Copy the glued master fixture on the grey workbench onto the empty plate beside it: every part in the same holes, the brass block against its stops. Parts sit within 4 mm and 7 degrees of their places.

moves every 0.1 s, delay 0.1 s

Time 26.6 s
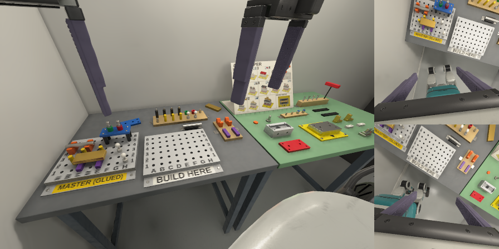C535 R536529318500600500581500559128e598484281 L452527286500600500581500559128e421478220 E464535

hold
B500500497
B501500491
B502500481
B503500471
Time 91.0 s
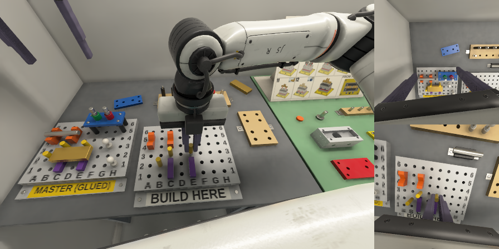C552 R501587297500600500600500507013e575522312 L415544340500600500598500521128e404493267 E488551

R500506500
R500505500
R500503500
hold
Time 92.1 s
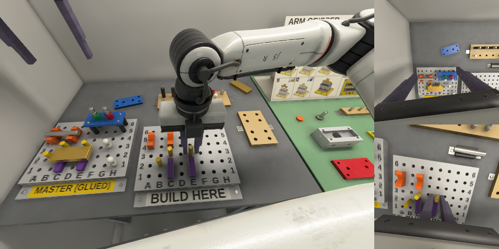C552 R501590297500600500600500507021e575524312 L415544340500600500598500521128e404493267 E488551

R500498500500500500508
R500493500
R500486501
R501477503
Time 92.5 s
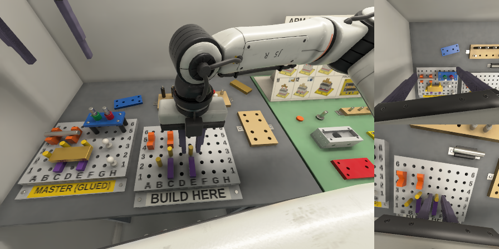C552 R501588297500600500600500507029e575523312 L415544340500600500598500521128e404493267 E488551

R504471509
R510471522
R515475534
R518482541e518495494
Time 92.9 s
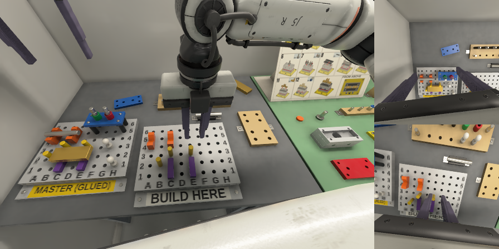C552 R504576304500600500600500507029e577519311 L415544340500600500598500521128e404493267 E488551

R519488545e516499495
R520493547e513502496
R520497548e510503497
R520500548e507503498
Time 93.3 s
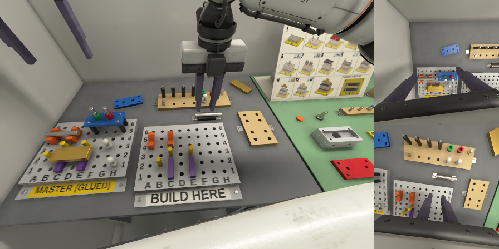C552 R513571323500600499600500507029e584518308 L415544340500600500598500521128e404493267 E488551

R521502547
R520506546
R518510544
R515513539
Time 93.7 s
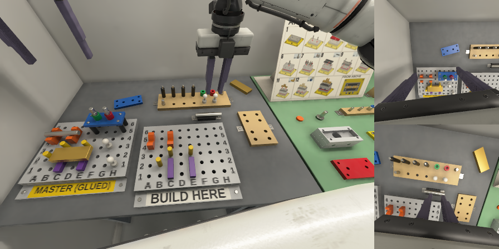C552 R522573344500600499600500507029e586520308 L415544340500600500598500521128e404493267 E488551

R512515531
R508518520
R504518511
R501514505
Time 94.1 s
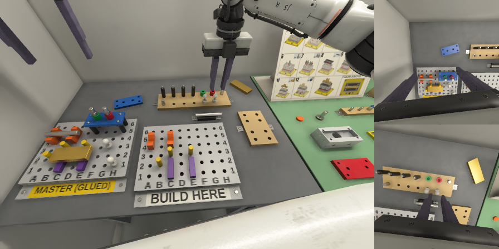C552 R527580355500600499600500507029e584523309 L415544340500600500598500521128e404493267 E488551

R500508501
hold
R500501500
hold
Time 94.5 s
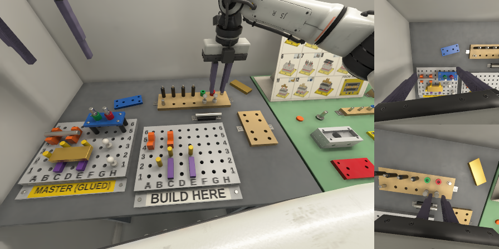C552 R527583356500600500600500507029e585525309 L415544340500600500598500521128e404493267 E488551

hold
R500507500
R500515500
R500522500
R500524500
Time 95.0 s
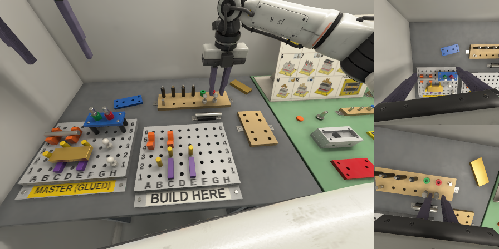C552 R527587356500600500600500507029e585527309 L415544340500600500598500521128e404493267 E488551

R500520500
R500512500
R500506500
hold
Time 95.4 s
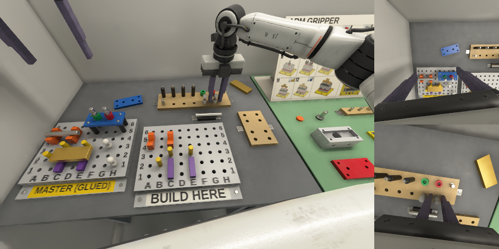C552 R527595356500600500600500507029e585531310 L415544340500600500598500521128e404493267 E488551

hold
R499499500500500500471
hold
R500500500
hold
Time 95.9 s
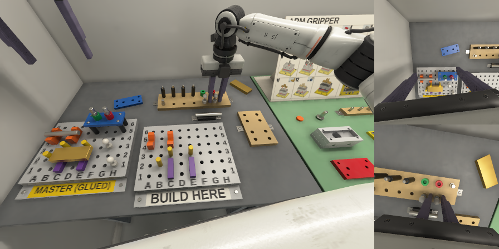C552 R527595356500600500600500507029e585531310 L415544340500600500598500521128e404493267 E488551

hold
hold
R500499500
R500494500
R500486499
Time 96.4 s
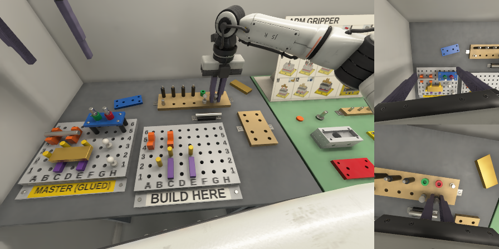C552 R527595356500600500600500507017e585531310 L415544340500600500598500521128e404493267 E488551

R500474495
R500465488
R499465473
R499472458e517485491
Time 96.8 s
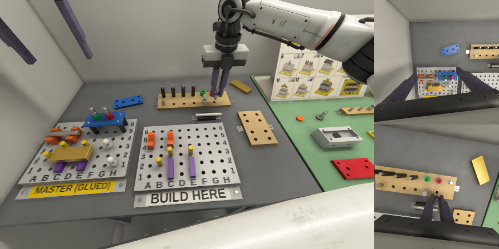C552 R527584354500600500600500507017e586526309 L415544340500600500598500521128e404493267 E488551

R499482450
R499491446
R499498444
R499502443
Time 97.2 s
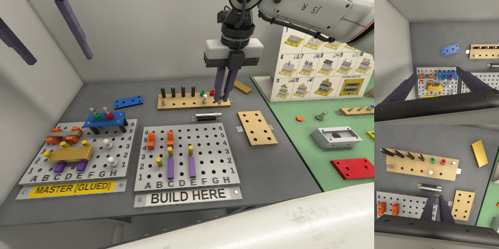C552 R526576333500600501600500507017e594522305 L415544340500600500598500521128e404494267 E488551

R499506444
R498509444e508498495
R498512445e505499497
R498513447e500500500
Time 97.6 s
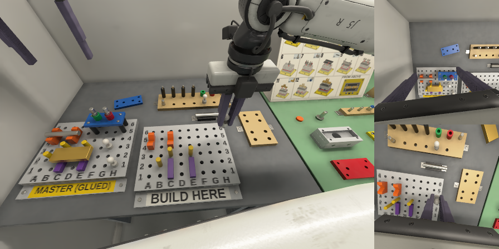C552 R526578309500600501600500507017e599522302 L415544340500600500598500521128e404494267 E488551

R498514453e498500502
R498515460
R499516470
R499515481
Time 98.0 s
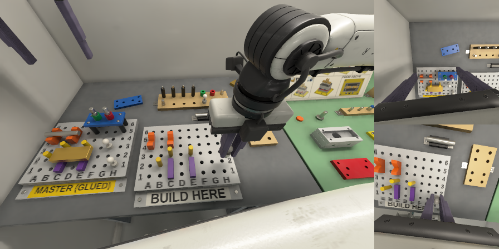C552 R525584288501600501600499507017e598522303 L415544340500600500598500521128e404493267 E488551

R499512491499500501500
R500510497
hold
hold
